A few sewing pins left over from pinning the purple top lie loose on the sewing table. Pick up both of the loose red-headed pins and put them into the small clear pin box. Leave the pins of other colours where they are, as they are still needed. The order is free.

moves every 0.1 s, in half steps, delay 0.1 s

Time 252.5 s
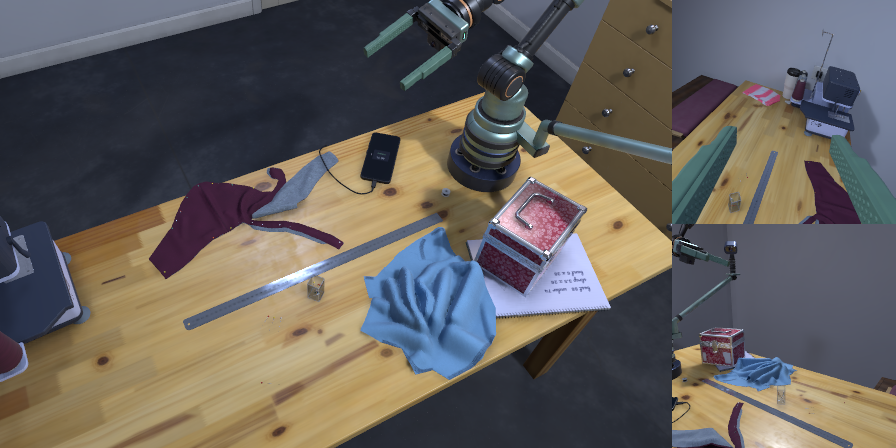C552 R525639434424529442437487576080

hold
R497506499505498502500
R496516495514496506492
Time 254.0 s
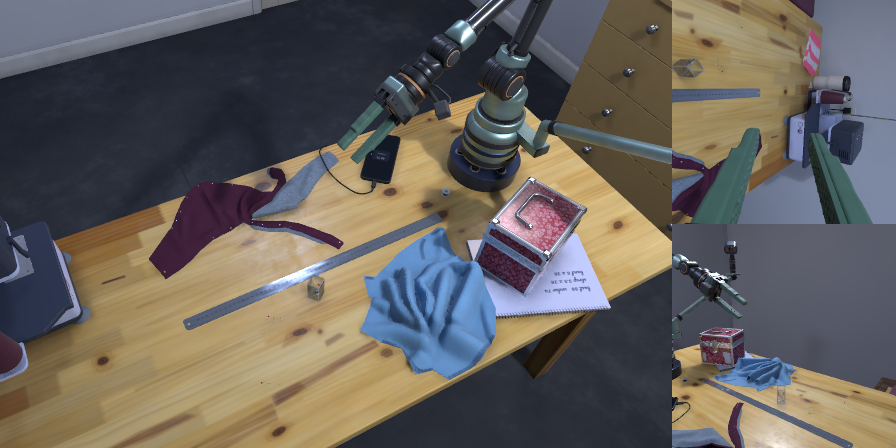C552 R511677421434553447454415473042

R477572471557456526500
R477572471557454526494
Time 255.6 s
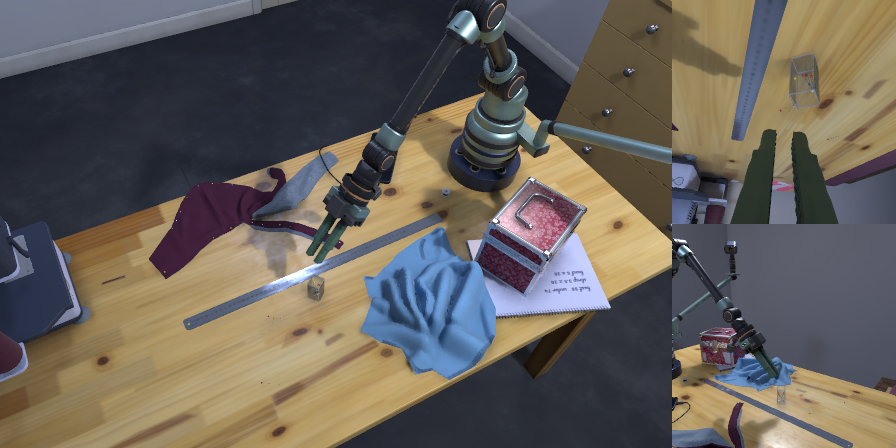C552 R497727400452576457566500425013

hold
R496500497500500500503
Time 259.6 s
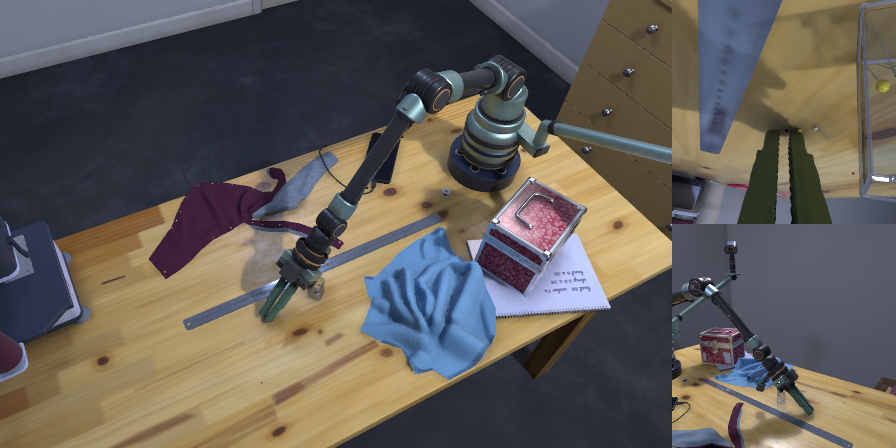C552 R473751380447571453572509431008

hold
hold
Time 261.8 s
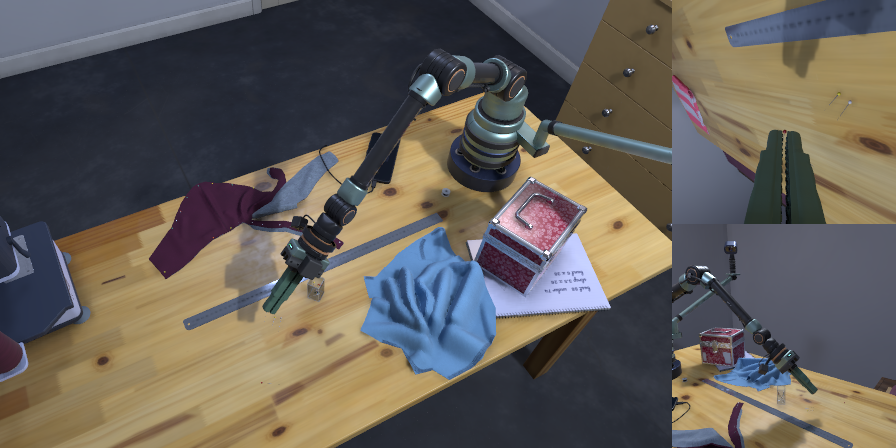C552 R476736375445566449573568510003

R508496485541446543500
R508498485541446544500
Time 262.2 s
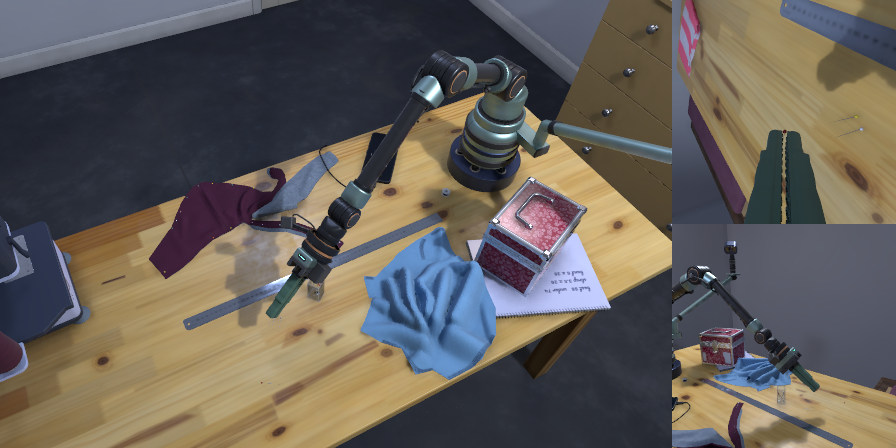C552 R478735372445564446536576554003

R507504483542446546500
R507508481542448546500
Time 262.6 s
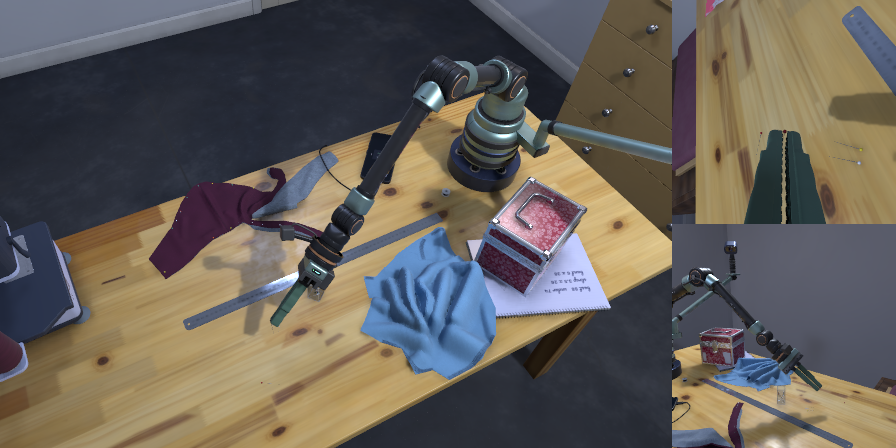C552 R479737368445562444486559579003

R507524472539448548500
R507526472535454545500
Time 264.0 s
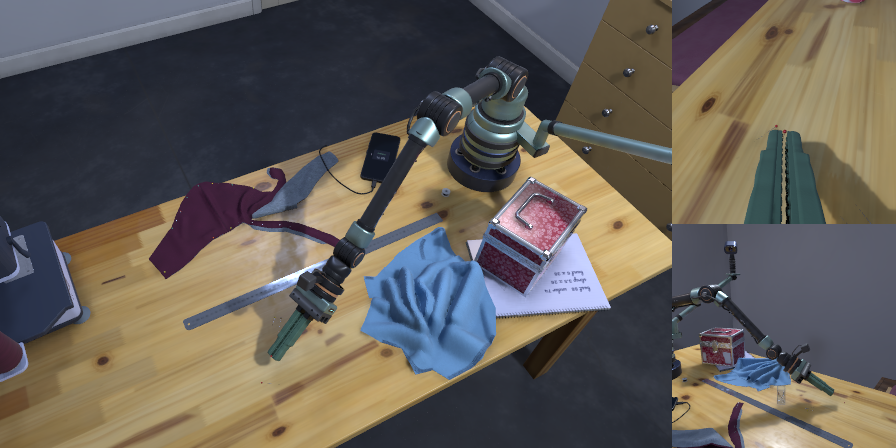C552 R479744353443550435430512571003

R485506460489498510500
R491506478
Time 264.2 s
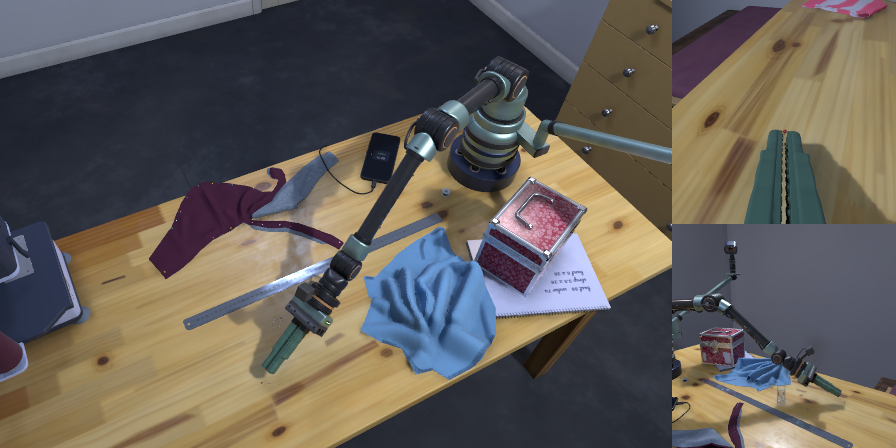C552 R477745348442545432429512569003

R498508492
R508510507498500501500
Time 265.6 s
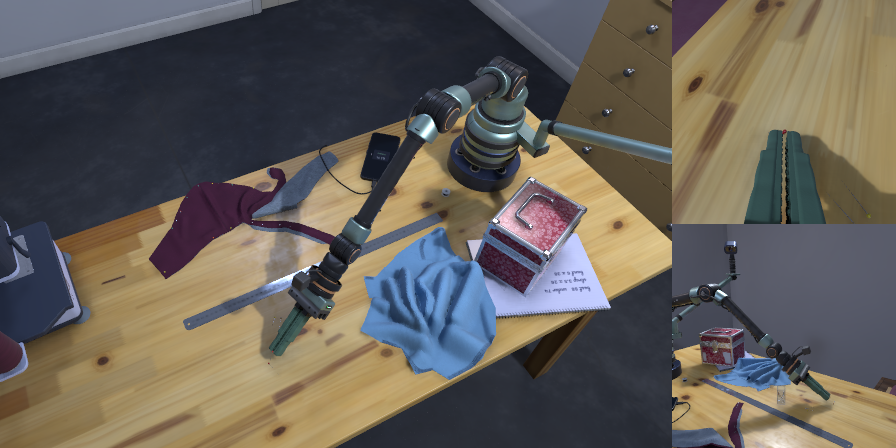C552 R480747359447562442433511573003

R516500519512500488500
R511498513507500492500
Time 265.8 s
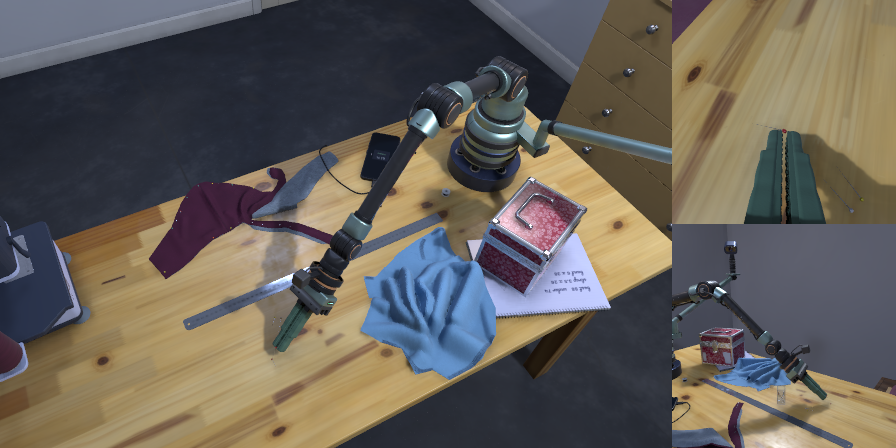C552 R481747362449566445433510574003

hold
hold
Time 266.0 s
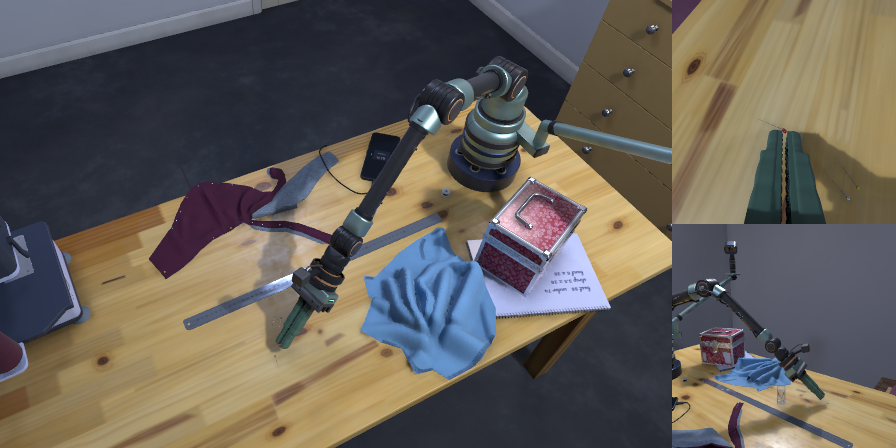C552 R482747363451569447434510574003

hold
R509500505503500496500
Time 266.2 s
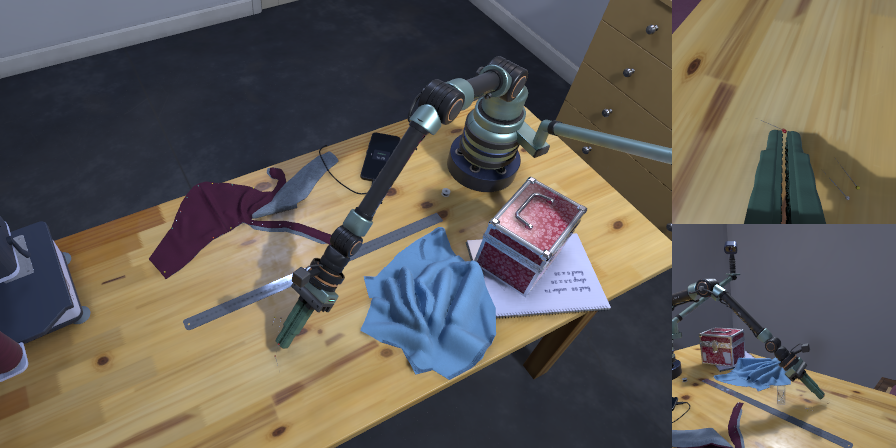C552 R482747363451569447434510574003

R519500511506500495500
R523500511505498496500
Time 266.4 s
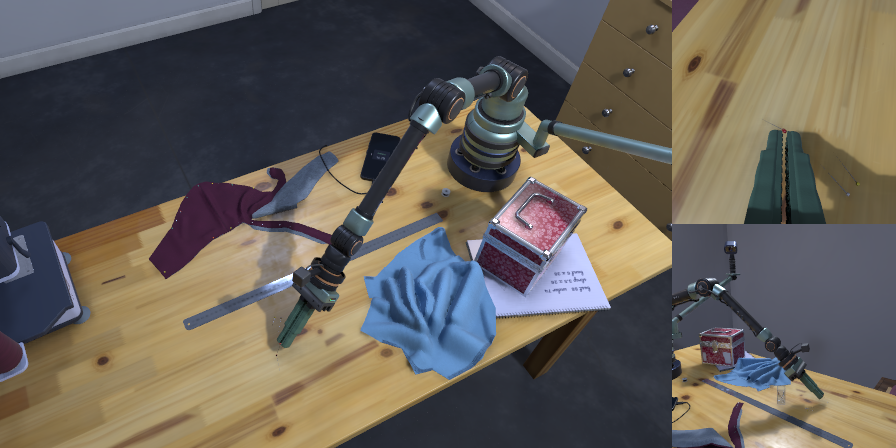C552 R484747364452570448434510574003

R522500509
R524500508500498500500
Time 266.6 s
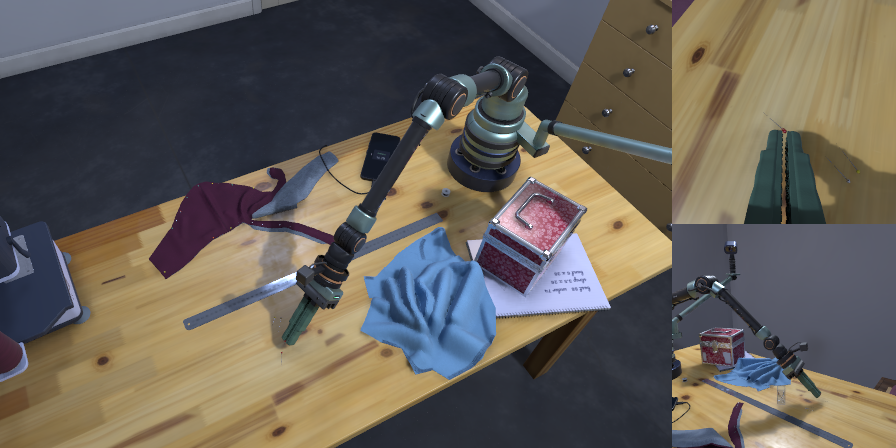C552 R486747365453572448433510574003

R524500504500498500500
R525500501500496500500
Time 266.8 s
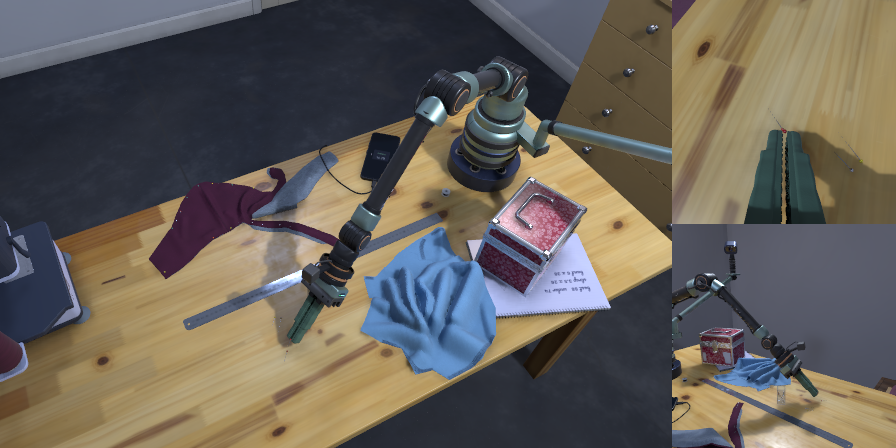C552 R489747366453571448433510573003

R526500499
R525500497500496500500
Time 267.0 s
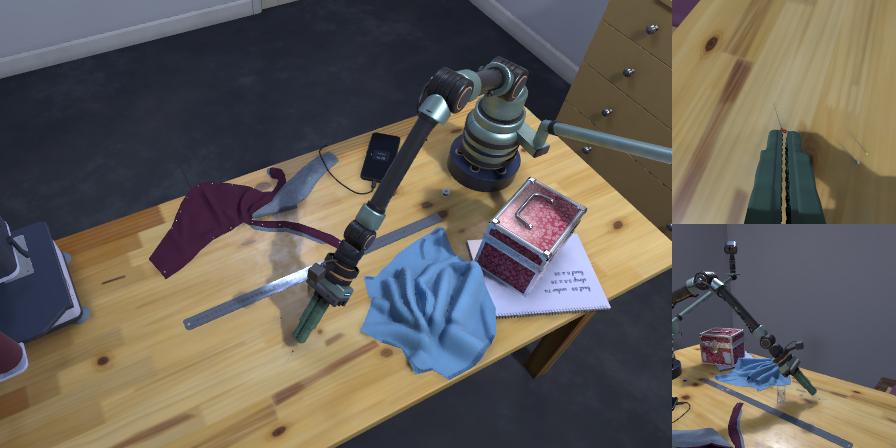C552 R491747366454571447432510573003

R524500495500496500500
R515494495
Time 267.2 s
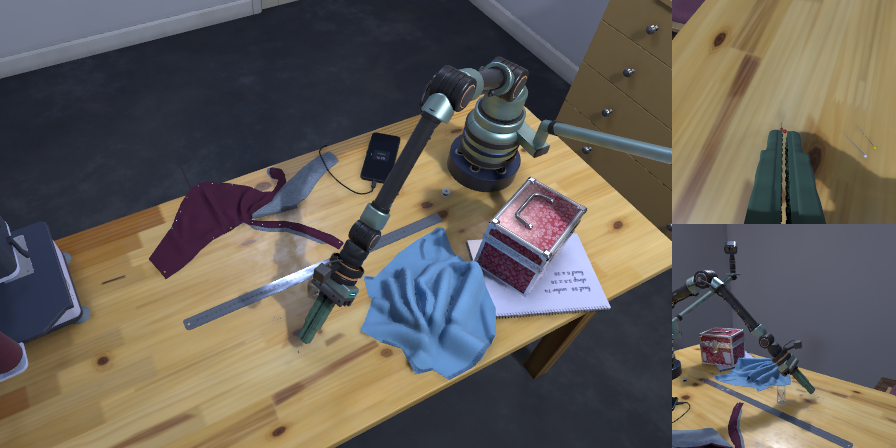C552 R494747366455571447431510572003

R506490499
R510486511
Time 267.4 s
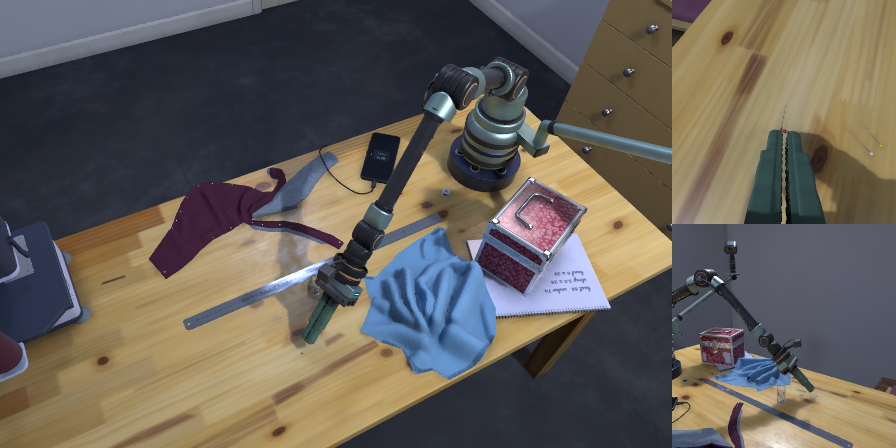C552 R495746365455571446431510571003

R519486522
R526482527
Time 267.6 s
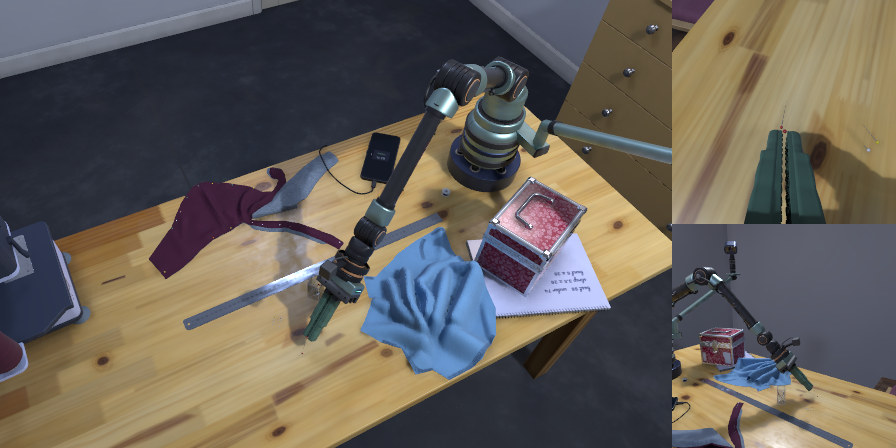C552 R496745367455571446431510571003

R528482531
R524484526
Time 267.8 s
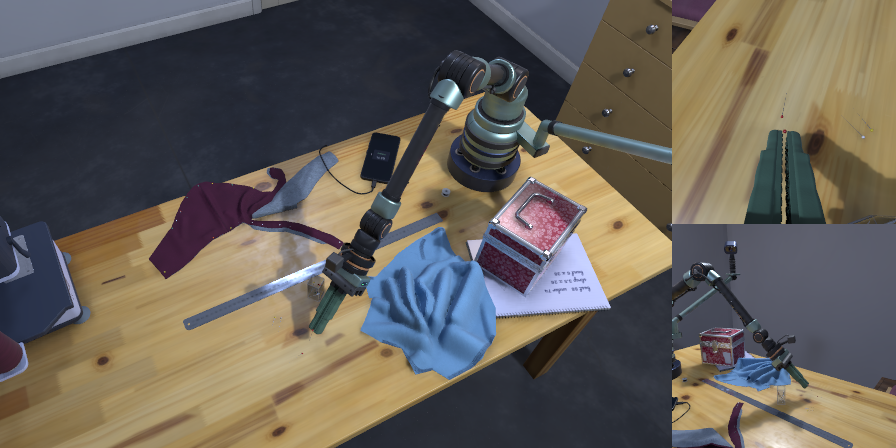C552 R499743370455571446430510571003

R519490520
R510494511
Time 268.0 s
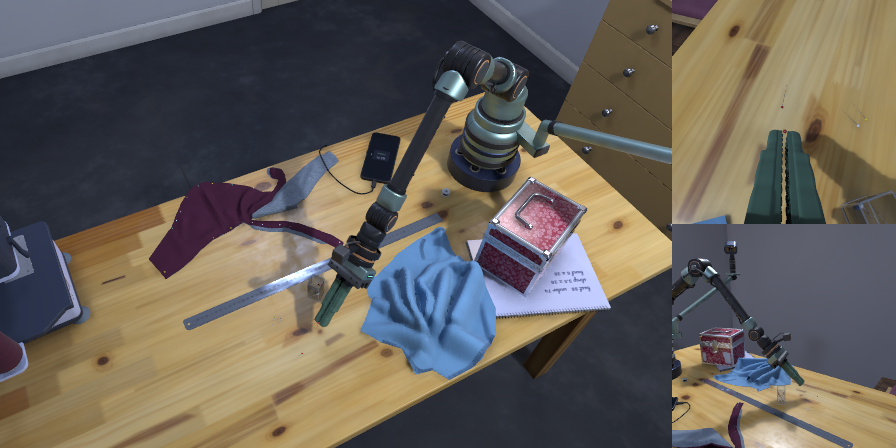C552 R502741373455571446430510571003

hold
hold
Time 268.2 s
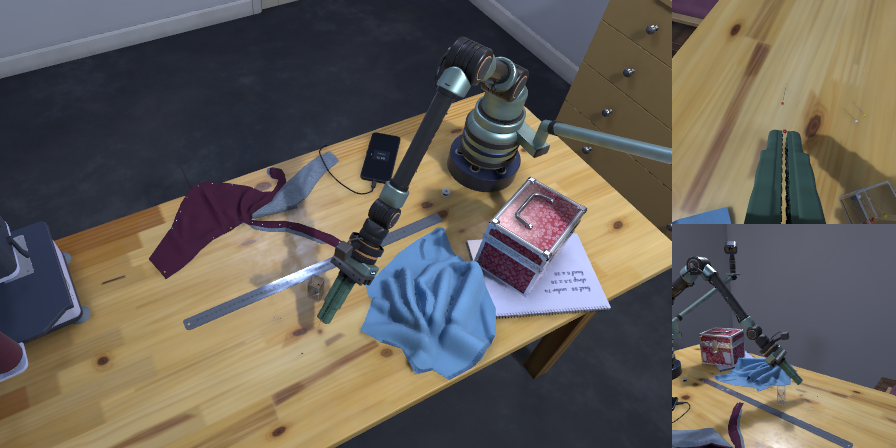C552 R503741373455571446430510571003

hold
R499492507504500498500
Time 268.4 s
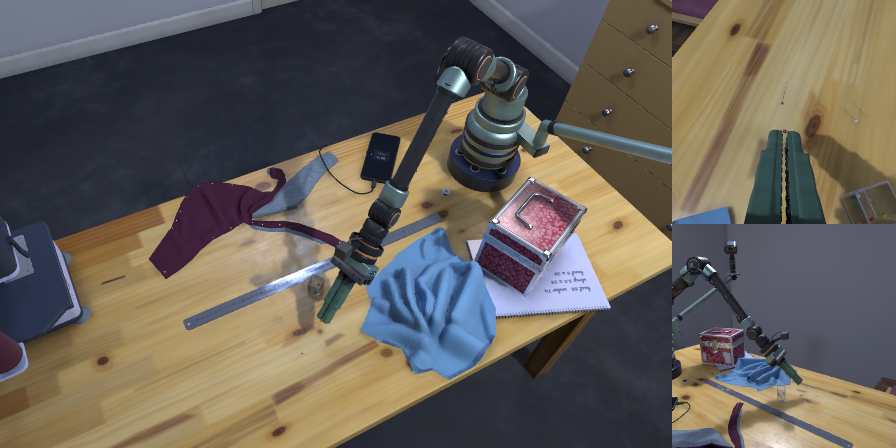C552 R502741374455571446430510571003

R499480516505502496500
R498460528509504491500
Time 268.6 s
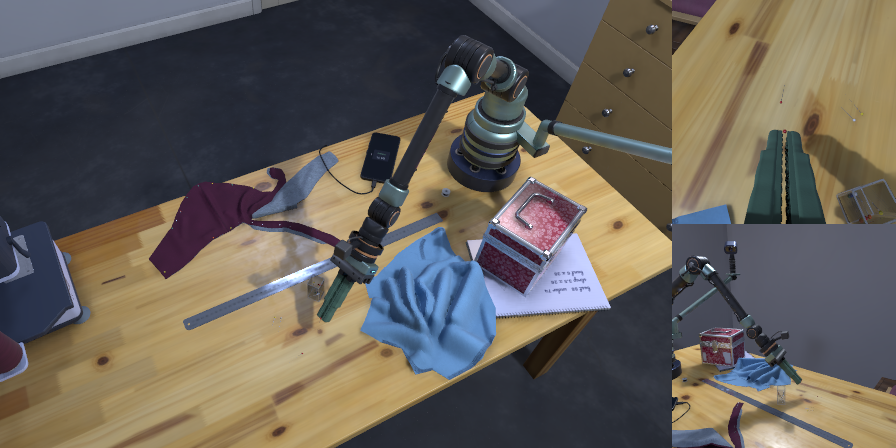C552 R502740375456573447431510571003

R497448539514506487500
R496448555519508484500
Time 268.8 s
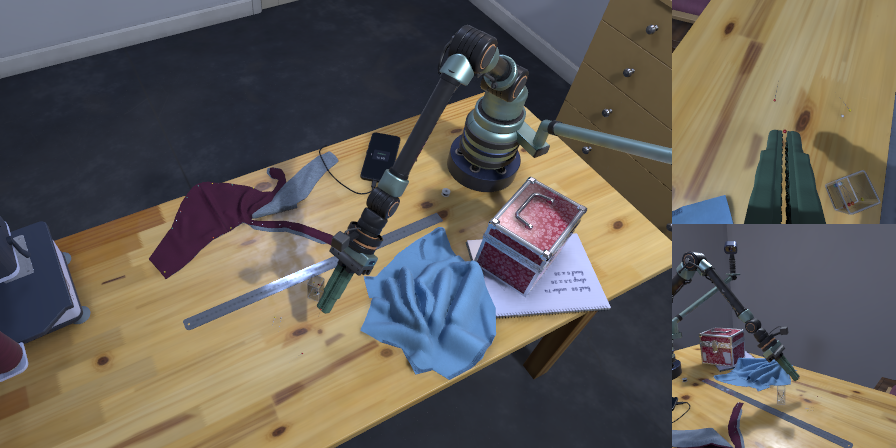C552 R502735378457576451432509573003

R495460569522510481500
R495480569521510479500
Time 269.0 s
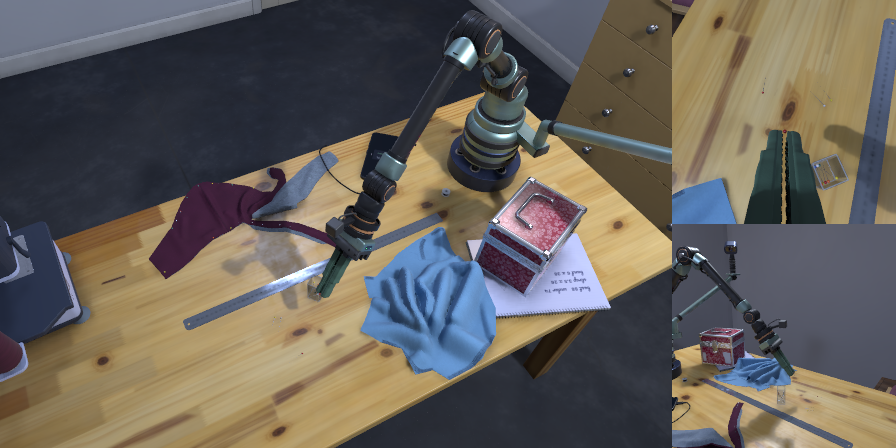C552 R502730384461582458435508576003

R496494564519510480500
R496500546515506486500
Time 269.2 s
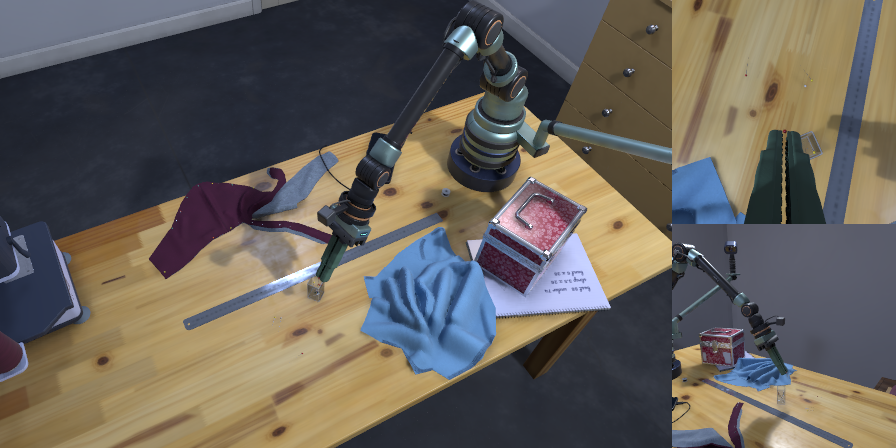C552 R501728391466587466439507579003

R497500530509504491500
R498502514505502496500
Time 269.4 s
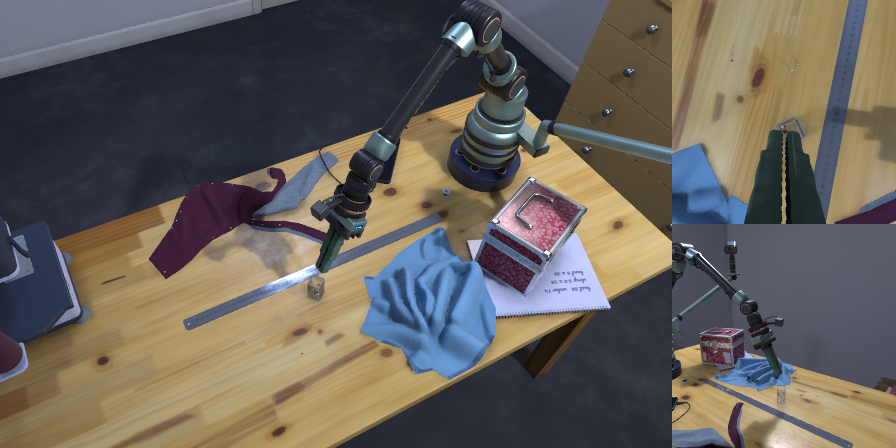C552 R501728396469591471440506580003

hold
hold
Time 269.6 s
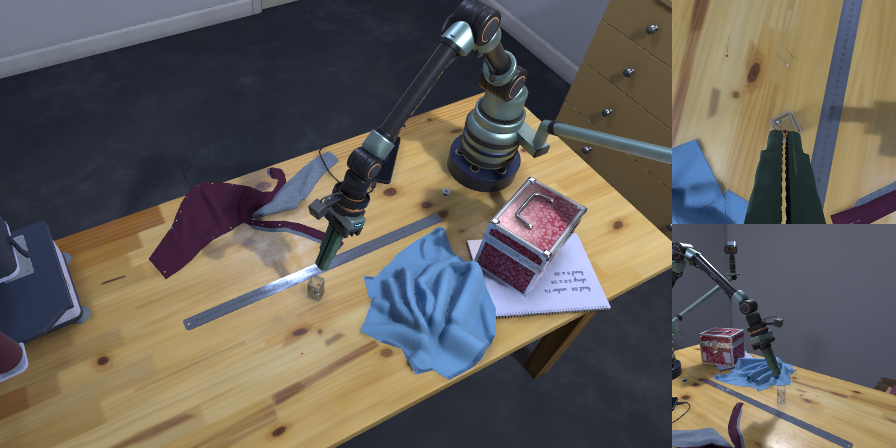C552 R501729397470591472441506581003

hold
R498510501
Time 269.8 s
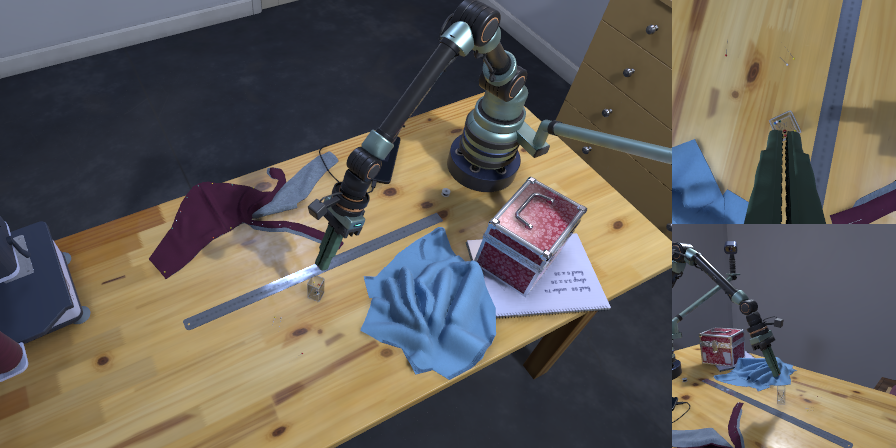C552 R501729397470591472441506581003

R498520501
R498530501
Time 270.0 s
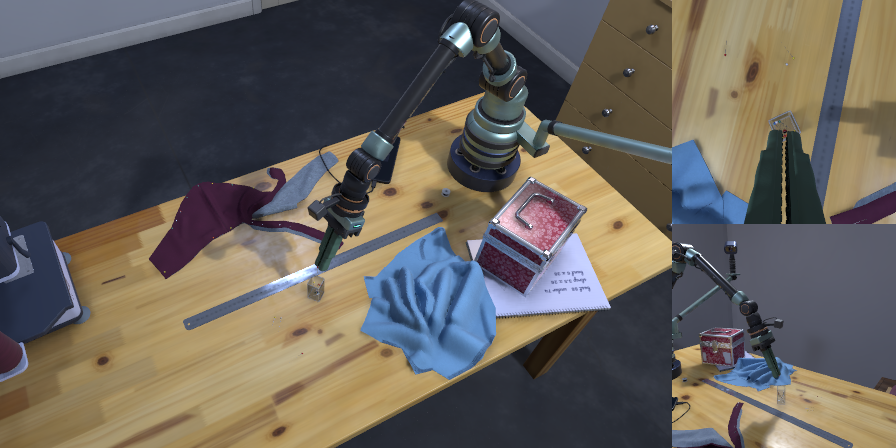C552 R501730397470591472441506581003

R499534498
R499526498
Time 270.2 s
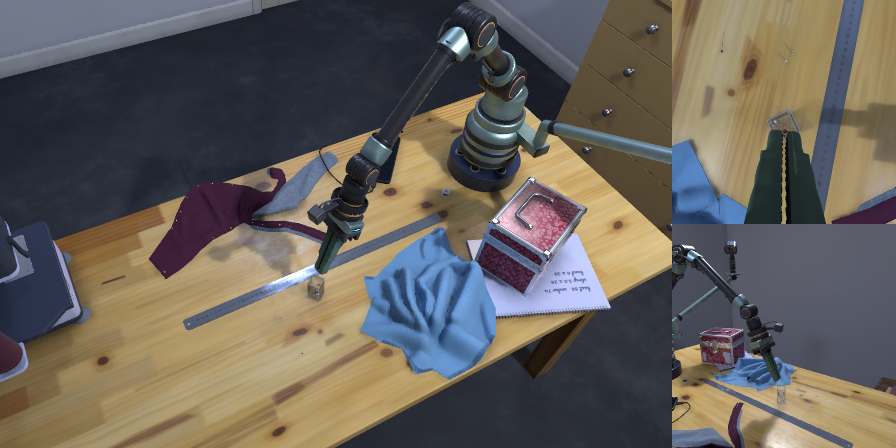C552 R501733397470591472441506581003

R499516498500500500506
hold
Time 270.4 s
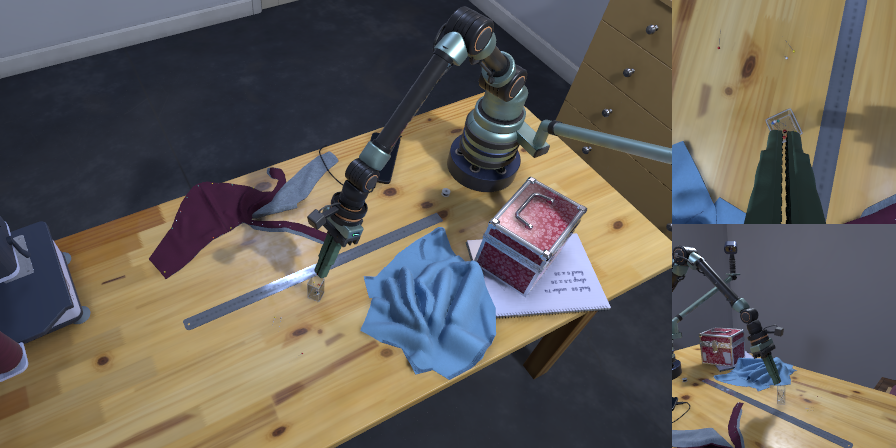C552 R500736397470591472441506581003

hold
hold
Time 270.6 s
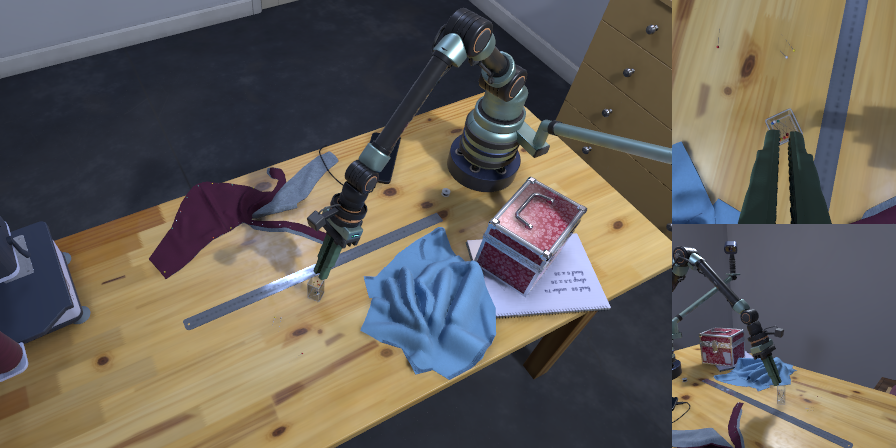C552 R500736397470591472441506581007

hold
hold
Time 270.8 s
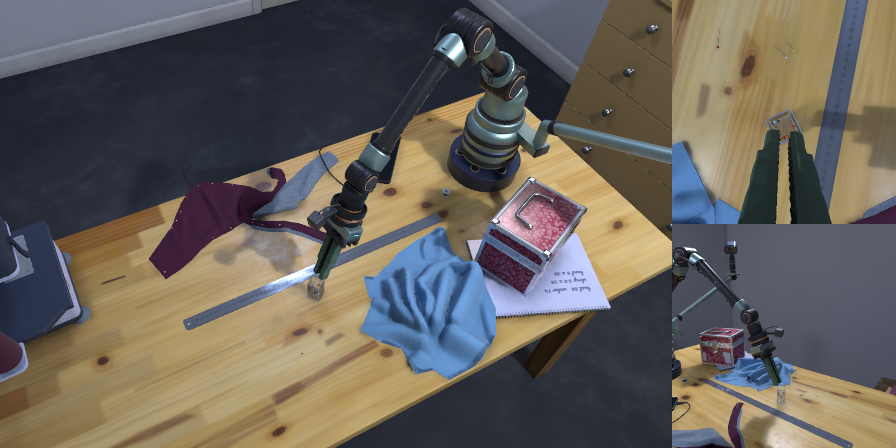C552 R500736397470591472441506581007

R500486500
R497474495497500504500
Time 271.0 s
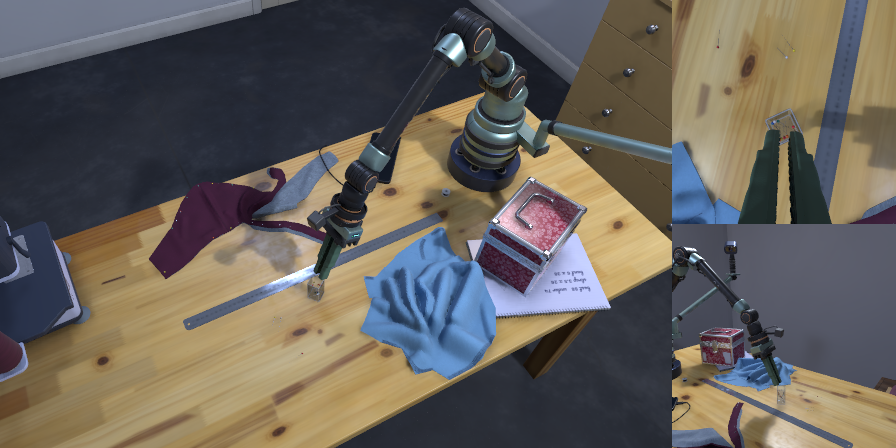C552 R500736397470591472441506581007

R491474473488498512500
R487482451479494521500
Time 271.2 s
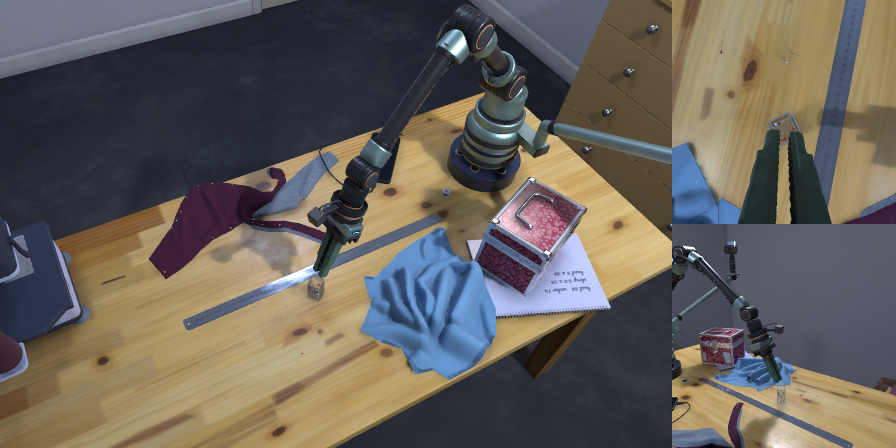C552 R500733396469590470441506580007

R487492440475494526500
R487502435473494526500
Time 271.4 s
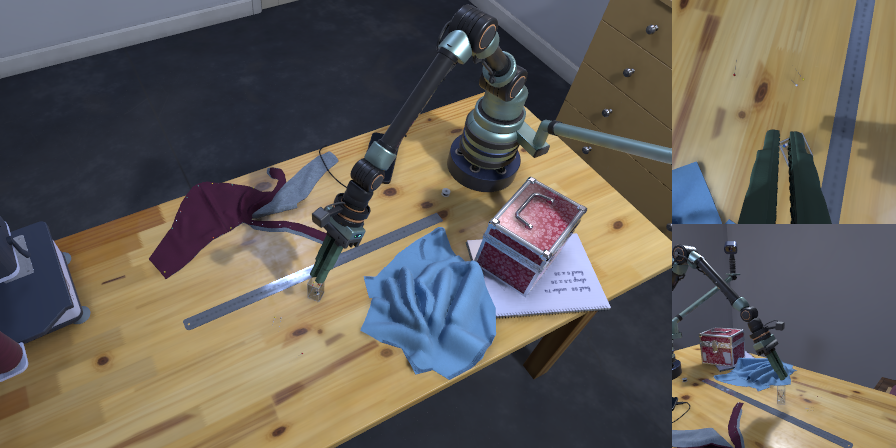C552 R499731390462584462438508578007

R483516428475492526500
R482530422477492522500
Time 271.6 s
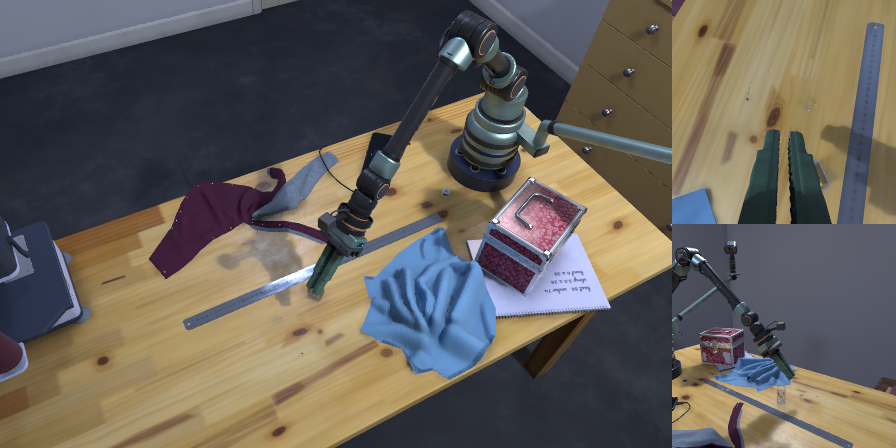C552 R497732383455576453436509576007

R482544426483494515500
R484554430491494509500
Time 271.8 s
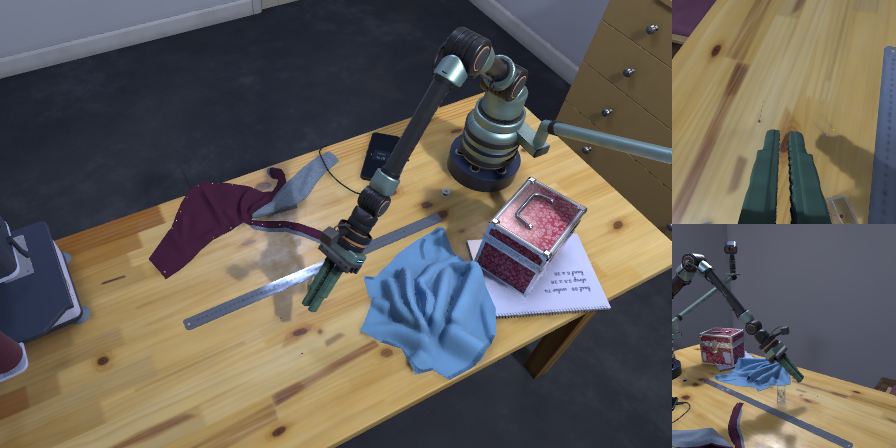C552 R495736375452569446433510574007

R487556440497494504500
R489550450498496501500
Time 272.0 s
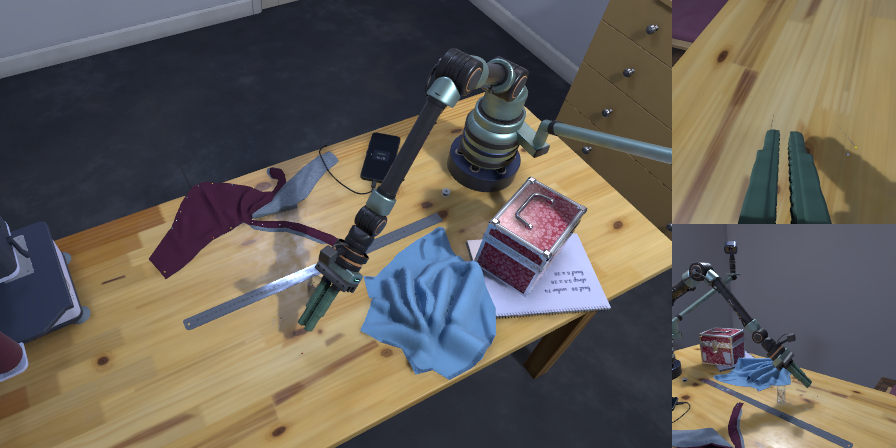C552 R493742367451567444431511572007

R492536466
R497522479500498500500
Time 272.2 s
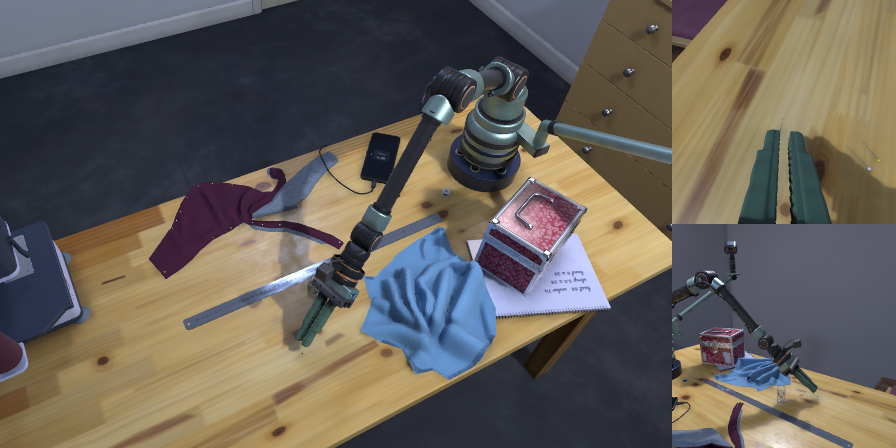C552 R492747363452566443430511571007

R497510490
hold
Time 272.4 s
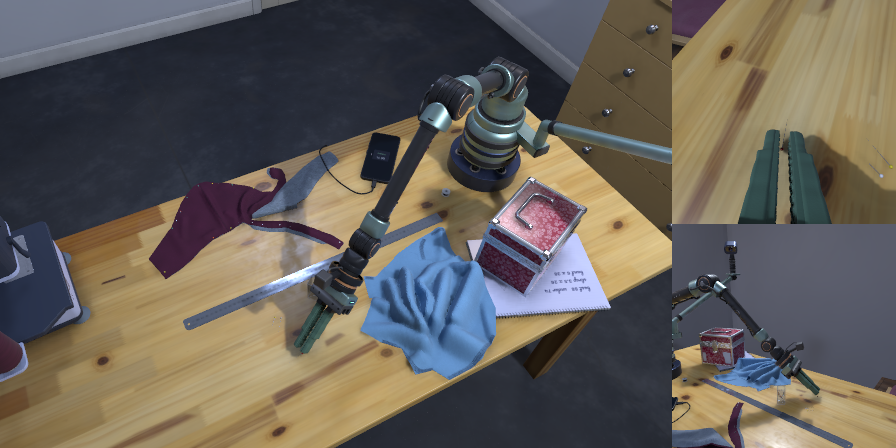C552 R492748361452566443430511571007

R500500500
hold
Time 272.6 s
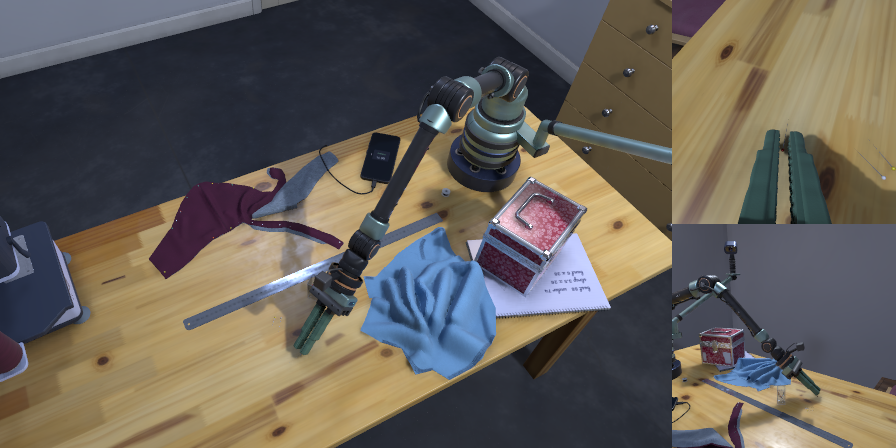C552 R492748361452566442430511571007

R500500500
R499504498
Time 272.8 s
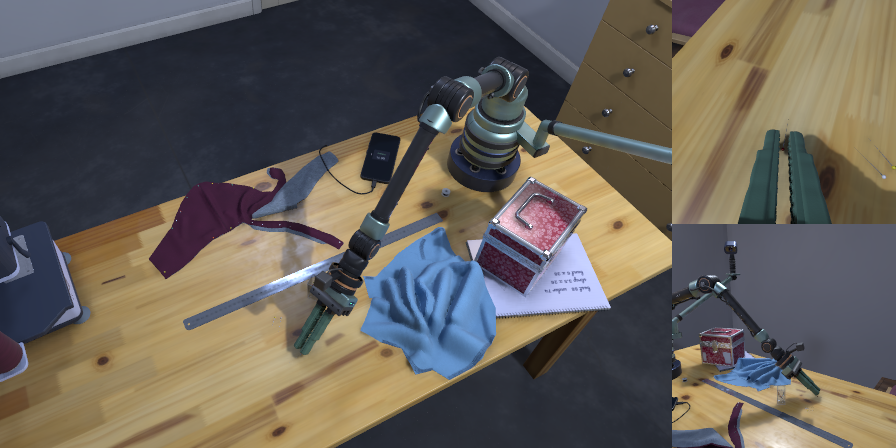C552 R492749361452566442430511571007

R498508496
R498512496
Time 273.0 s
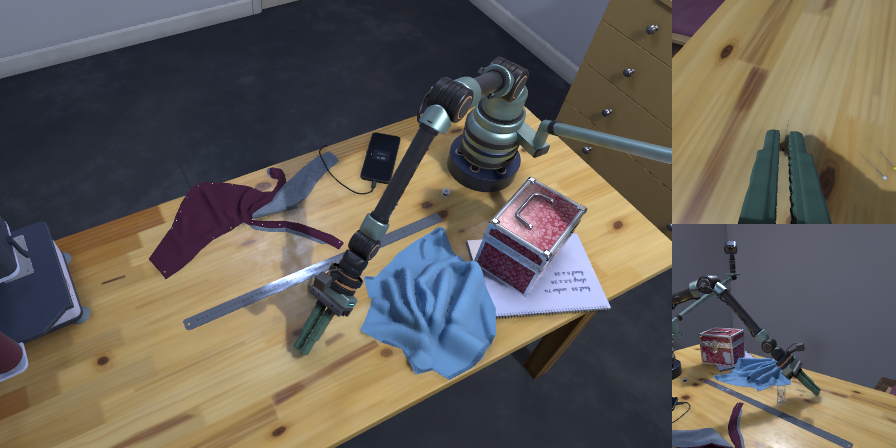C552 R492749360452566442430511571007

R499512498
R500510500
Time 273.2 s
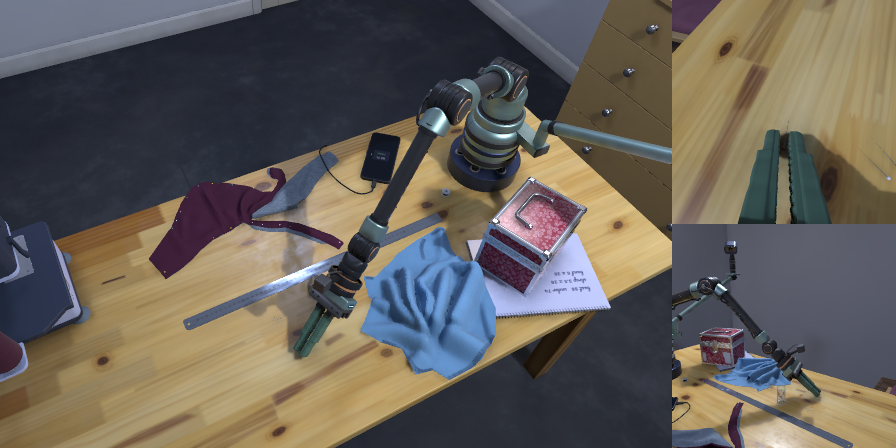C552 R492750360452566442430511571007

R500510500
R500510500
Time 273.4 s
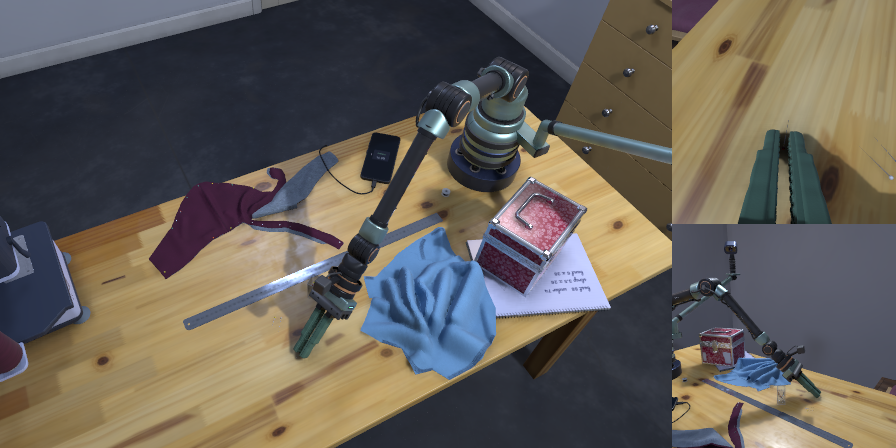C552 R492751360452566442430511571007

R500500500
hold
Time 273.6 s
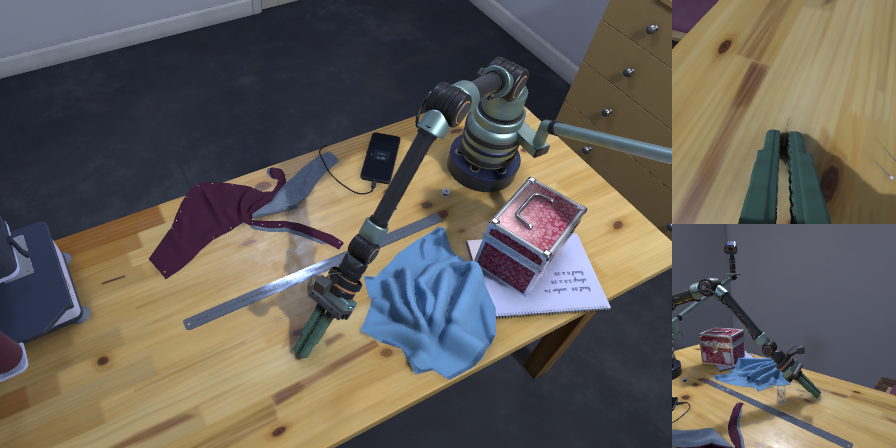C552 R491751360452566442430511570007

hold
hold
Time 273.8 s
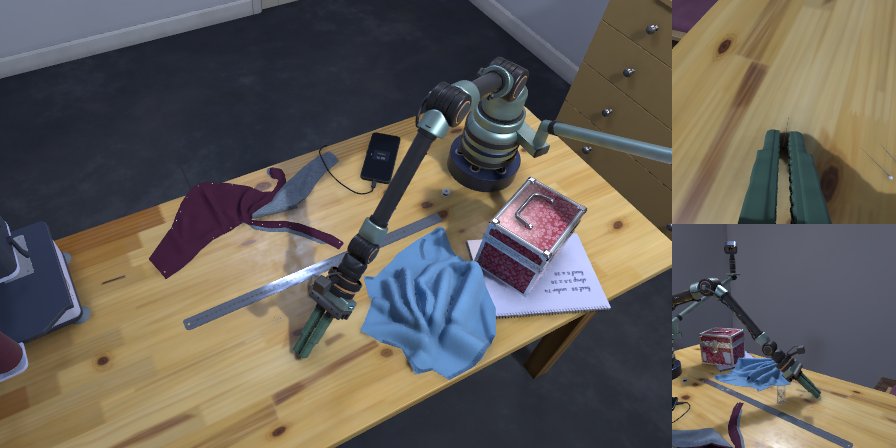C552 R491751360452566442430511571007

hold
hold
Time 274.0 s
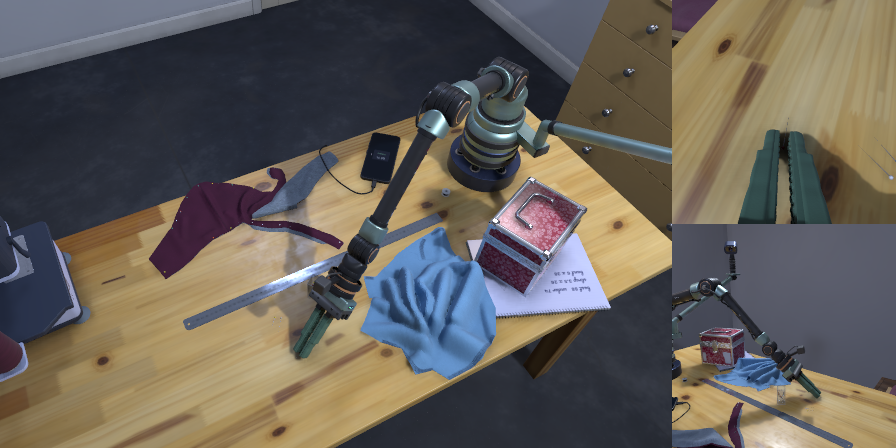C552 R491751360452566442430511571007

R500502500
R500502500500500500497
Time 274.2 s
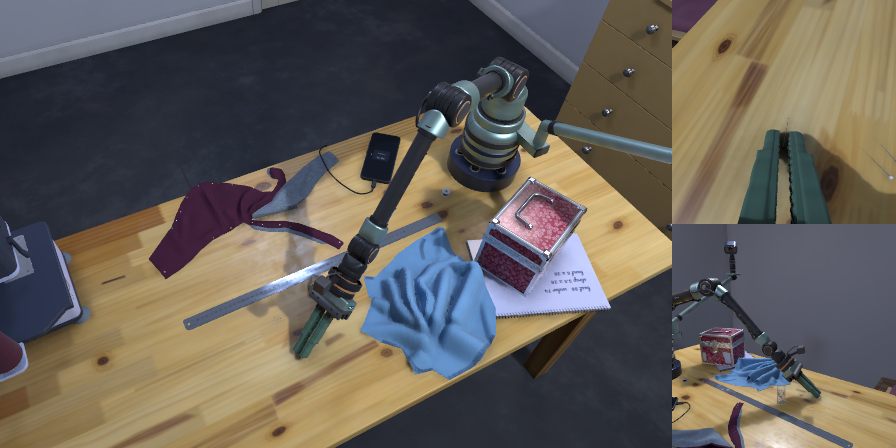C552 R491751360452566442430511571007

hold
hold
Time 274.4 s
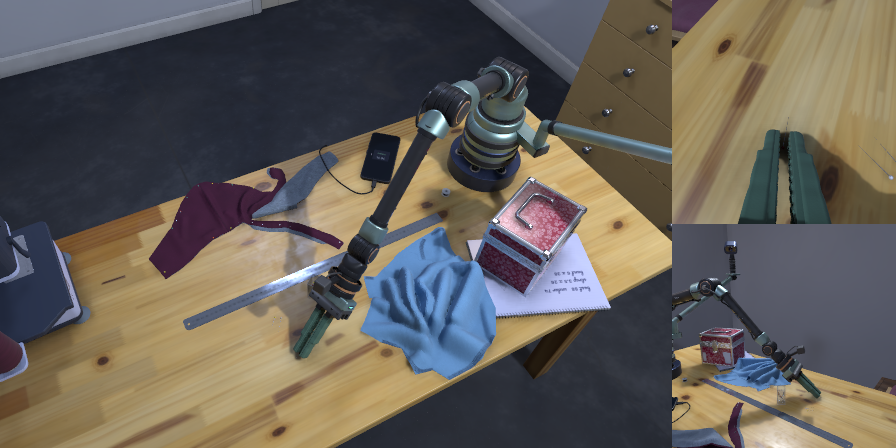C552 R491751360452566442430511571005

hold
hold
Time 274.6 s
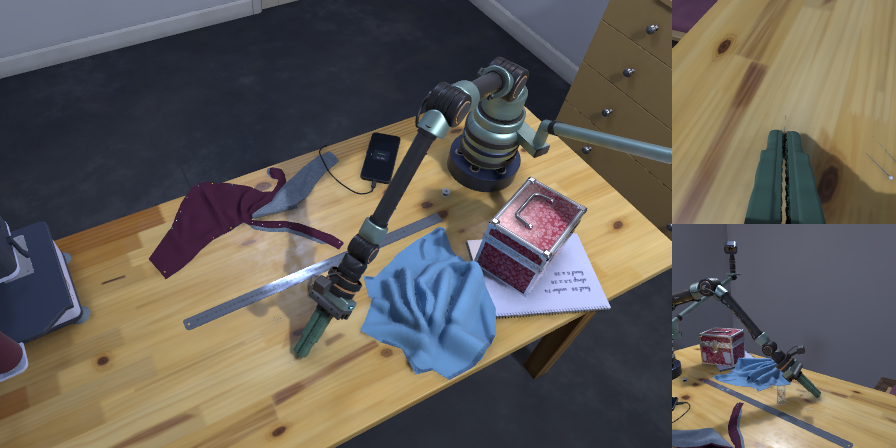C552 R491751360452566442430511571003

hold
R503490507503502496500
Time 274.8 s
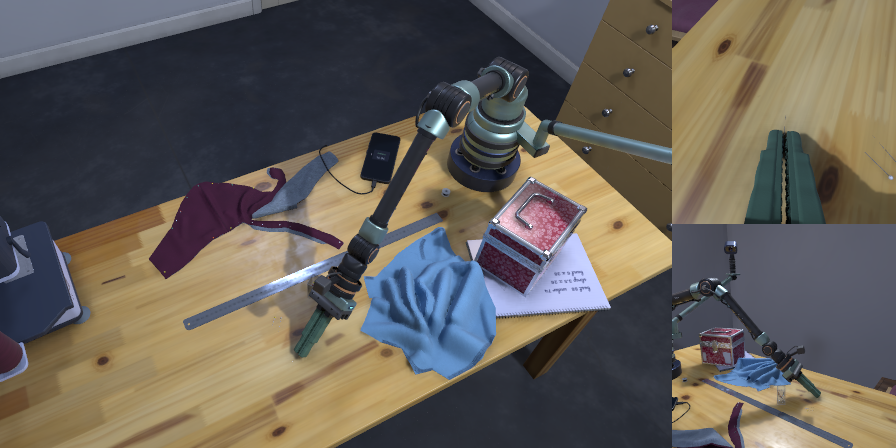C552 R491751360452566442430511571003

R505474515506504490500
R507448528512506483500
